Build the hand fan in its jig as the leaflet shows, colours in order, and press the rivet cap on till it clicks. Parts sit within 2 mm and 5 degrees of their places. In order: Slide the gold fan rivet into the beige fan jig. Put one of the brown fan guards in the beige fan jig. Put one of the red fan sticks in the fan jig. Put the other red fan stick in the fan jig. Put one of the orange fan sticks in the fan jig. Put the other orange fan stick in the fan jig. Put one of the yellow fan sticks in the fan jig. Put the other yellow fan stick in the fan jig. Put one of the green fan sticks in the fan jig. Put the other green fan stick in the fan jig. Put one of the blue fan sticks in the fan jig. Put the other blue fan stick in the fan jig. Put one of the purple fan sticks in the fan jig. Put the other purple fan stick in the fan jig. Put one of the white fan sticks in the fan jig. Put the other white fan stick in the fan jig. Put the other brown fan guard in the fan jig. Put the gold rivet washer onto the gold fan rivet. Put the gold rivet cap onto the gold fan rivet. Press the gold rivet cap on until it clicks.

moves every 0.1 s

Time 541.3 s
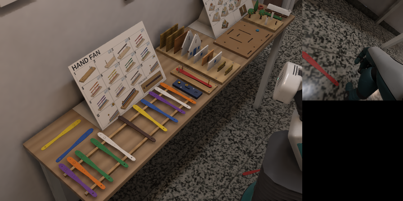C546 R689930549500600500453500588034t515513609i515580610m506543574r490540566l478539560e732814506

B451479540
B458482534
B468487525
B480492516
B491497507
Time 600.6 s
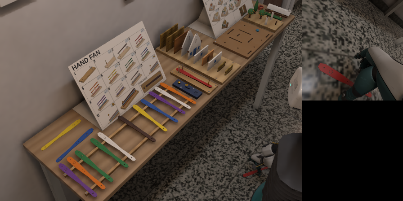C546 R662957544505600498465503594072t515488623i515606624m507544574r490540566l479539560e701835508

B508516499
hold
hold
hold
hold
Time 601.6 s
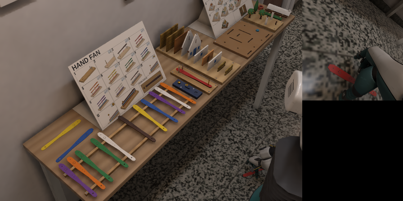C546 R660958541504600498465503594063t515495624i515601625m507544574r490540566l479539560e698835505

R499501499t500515501i500488501
Rt500510500i500489500
R500500500t500511500i500489500
R500501500t500513500i500489500
R500501500t500512500i500489500
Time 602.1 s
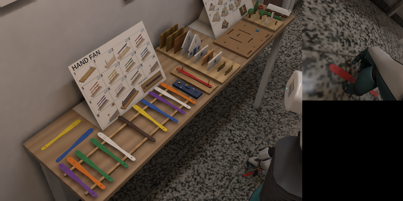C546 R659959541504600498465503594033t515515625i515582626m507544574r490540566l479539560e696836504

R500501500t500509500i500489500
R500500500t500508500i500488500
R500500499t500509500i500488500
R500501500t500501499i500496499
R500501500t501513497i502486497m500500498r500500498l500500498
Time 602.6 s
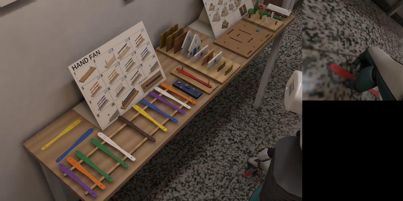C546 R659960541504600498465503594016t515525624i515567625m507544574r490540566l479539560e694836504

R500501500t500503499i500496499m499500500r500501500l500499500
Rt501515496i502485496m500500498r500501498l500500499
R500500500t500499501i499503501m500500501r500500501l500500501
R500500500t500505499i500495499m501500500r500500499l500501500
R500501500t499493502i498508502m500500502r500500501l500500501
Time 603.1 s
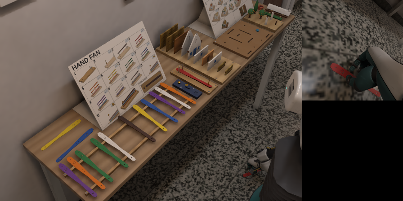C546 R659962541504600498465503594002t516534623i516558624m507544573r490540565l478539559e692837504

R500501500t501506498i501493498m500500499r500500499l501500499
R500500500t499496502i499505502m499500501r500500501l501500501
R500500500
R500500500l500500501
R500500500
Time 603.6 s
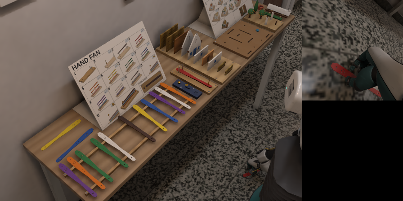C546 R659963541504600498465503594008t515530625i515563626m506544574r490540566l479539560e690837504

R500500500t500499500
Ri500501500
R500500500
hold
R500499499
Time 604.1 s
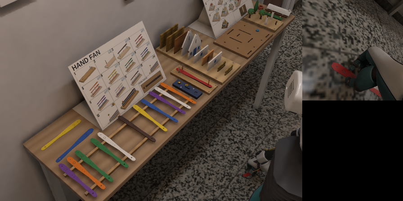C546 R659964541504600498465503594009t515530625i515563625m506544575r490540566l479539560e687838505

hold
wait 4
R499498501
hold
hold
R500497500
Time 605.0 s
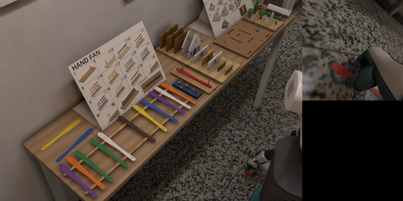C546 R659964541504600498465503594009t515530625i515563625m506544575r490540566l479539560e687838505

hold
R500498500
R501499499
R500500499
R500500499
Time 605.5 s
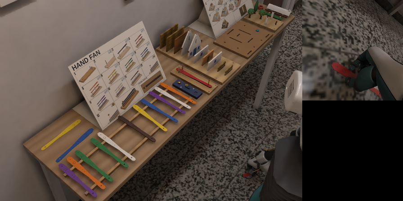C546 R659964541504600498465503594009t515530625i515563625m506544575r490540566l479539560e687838504

R499500500
hold
hold
Ri499502500
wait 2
Ri499502501
R501499500i499503501
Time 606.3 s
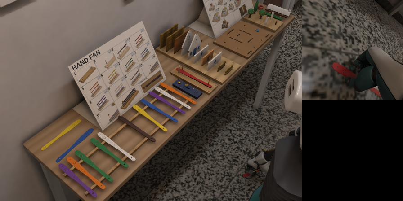C546 R659964541504600498465503594009t515530625i515562625m506544575r490540566l479539560e685838504

hold
hold
Rt500506500i500497501
Ri500496500
R501499499t500506500i500495500
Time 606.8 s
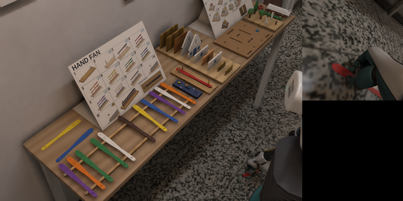C546 R659964541504600499465503594003t515534625i515560626m506544574r490540566l479539560e685838505

Rt500505500i501493500
Rt500505500
Rt500505500i501492499
Rt500503500
Rt500504498i501491497m500500499r500500499l500500499
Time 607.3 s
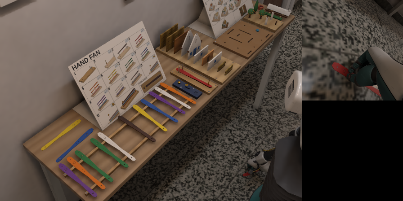C546 R659964541504600499465503594000t515539625i516555627m506544574r490540566l479539560e685838505

Rt501504498m500500497r500500497l500500497
hold
Ri501493498m500500497r500500497
Rm500500497r500501498l501501498
hold
hold
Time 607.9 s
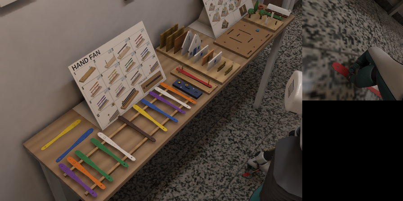C546 R659964541504600499465503594000t515538624i516555626m506544569r490541562l479540556e685838505

hold
R501498499
hold
R501497499
hold
R500496500m500500499r500500499l500500499
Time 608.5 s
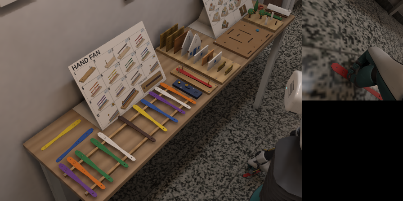C546 R659964541504600498465503594000t515540624i517552625m506544569r490541562l479540556e686838505

hold
R500495500
R500495499
R501495500
hold
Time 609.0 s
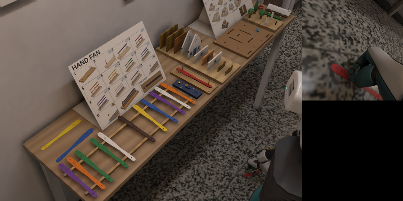C546 R659963541504600498465503594000t515540624i517552625m506544568r490541561l479540555e689837504

R500497500
hold
hold
hold
B498503500
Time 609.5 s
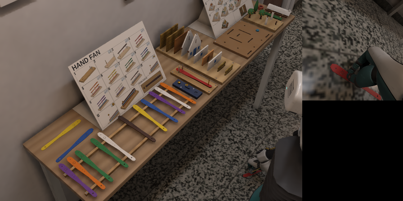C546 R659962541504600498465503594000t515540624i517552625m506544568r490541561l479540555e690837504

B495506500
B496506500
hold
hold
hold
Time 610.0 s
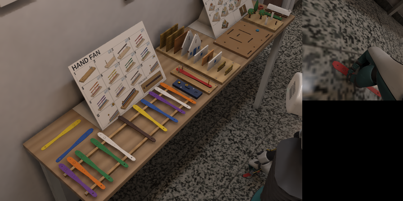C546 R660962539504600498465503594000t515540624i517552625m506544568r490541561l479540555e691837502

hold
hold
hold
R502499502503502501500
R502499504506503502500t500500499i500501500m500500501r500500501l500500501
R500499502505502502500t500494500i499507500m500500504r500499503l500500502
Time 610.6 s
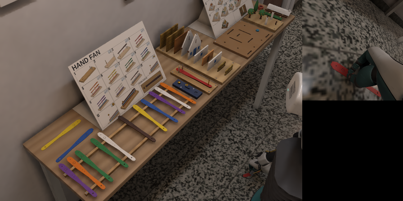C546 R660963540503600502467499594000t515540624i517552625m506544568r490541561l479540555e689838501

Rt500491500i499512500m500500506r500498504
R501499500501500500500t500492501i499510500m500500502l500500502
R500500500m500500502r500500502l500500502
R500500500
Rr500501501
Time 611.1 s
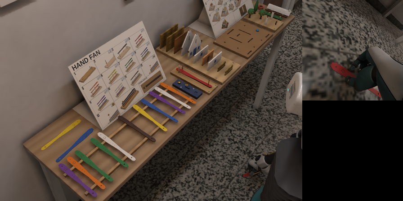C546 R660963540502600504467497594008t515531625i516563625m506544574r490540565l478540558e685838500

Rl500499501
hold
R500499500
Rl501500501
hold
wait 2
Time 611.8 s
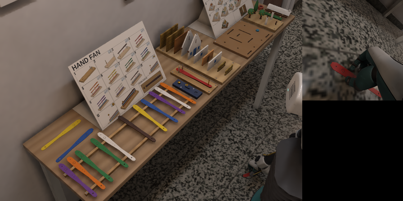C546 R660964540502600504467497594008t515531625i516563625m506544574r490540566l479539560e684838500

R500499499
R500500500
R499500500
R500499500
hold
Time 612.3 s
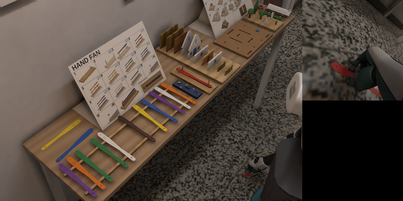C546 R660964540502600504467497595008t515530624i516563625m506544574r490540566l479539560e681839500

hold
Rt500505500i500495500
hold
Ri500495500
Rt501506500i501495500
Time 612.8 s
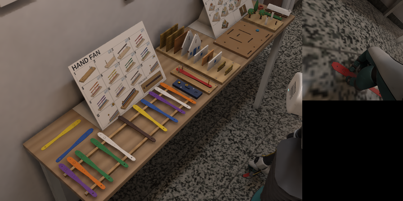C546 R660964540502600503468498595004t514532625i516558626m506544574r490540566l479539560e681839501

Rt501507500i501495500
Ri501495500
Rt501509499i500495500
Rt501511499
Rt501508498
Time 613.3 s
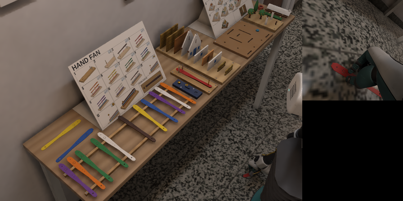C546 R660964540502600502467499595001t514532626i516552626m506544574r490540566l479539560e681838501

Rt502514496i501492497m500500498r500500498l500500498
Rt502514497i501496499m500500497r500500497
Ri500499500l500500497
hold
R500500500500500500500t502510498i499505501m500500501r499500500l501500500
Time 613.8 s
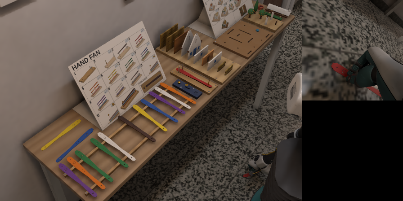C546 R660964540502600501467500595000t513533626i517547624m506544571r490540563l479539557e682838502

Rt502511498i500503501r500500501l500500501
Rt503517496i500497499m501500500
Rt504519495i501496499m500500497r500501498l500500498
Rt503518496i500498499m500500497r500500497
R500500500500500500500t503511498i499505502r500501498
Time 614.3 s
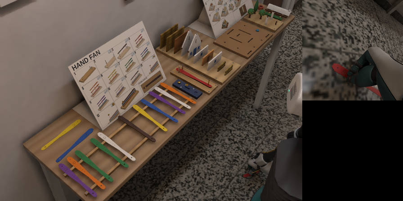C546 R659964540503600498467502595000t511533626i518544623m506544570r490541562l479539556e682838503

Rm500500502r500500501l500500501
Rt505511498m500500503r500500503l500500503
R503498498m500500504r500500503
R503497497r500500503
R503496498l500500501
